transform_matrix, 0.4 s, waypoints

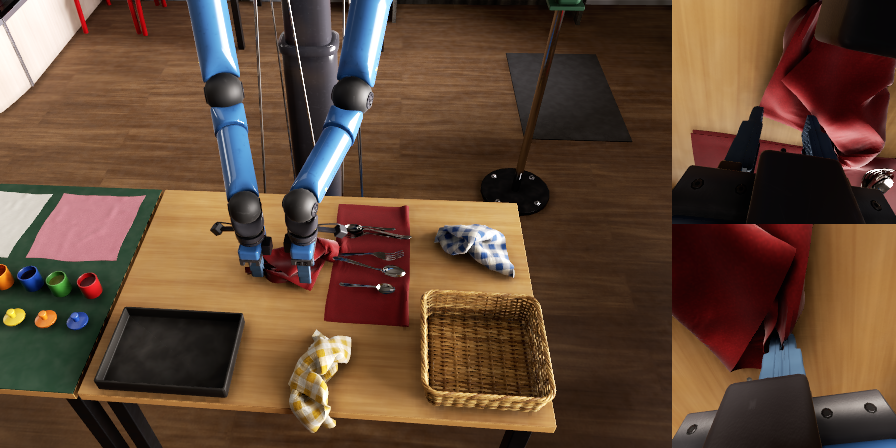R 533 -62 14, 1 1 -100, 100 0 1, 3. L 547 67 43, 0 0 -100, -100 0 0, 44. Base. Camera 1457 268 1156, -69 -9 -72, -10 99 -3
right matrix: -0.002 1.000 0.005 0.533 1.000 0.002 0.006 -0.062 0.006 0.005 -1.000 0.014; gripper: 0.003
left matrix: -0.005 -1.000 -0.005 0.547 -1.000 0.005 -0.005 0.067 0.005 0.004 -1.000 0.043; gripper: 0.044
base: 0.000 0.000 0.000

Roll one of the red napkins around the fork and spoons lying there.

right matrix: -0.002 1.000 0.002 0.533 1.000 0.002 0.004 -0.063 0.004 0.002 -1.000 0.011; gripper: 0.000
left matrix: -0.005 -1.000 -0.004 0.550 -1.000 0.005 -0.005 0.064 0.005 0.004 -1.000 0.020
